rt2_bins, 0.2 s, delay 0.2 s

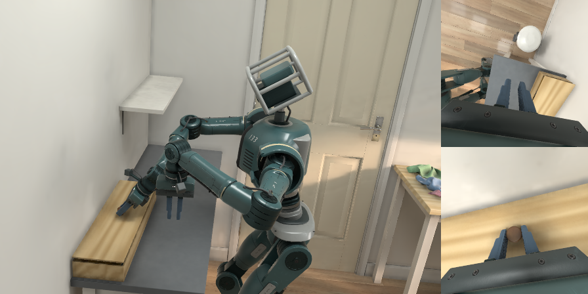R 594 48 880, 64 -4 -77, -6 -100 0, 29. L 369 366 1064, 0 1 -100, 100 1 0, 17. Base. Camera 290 1533 1752, -3 -93 -36, -100 0 9

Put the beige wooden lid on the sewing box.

0 128 128 127 128 128 128 255 128 128 128 128 128 128 216 128 128 128
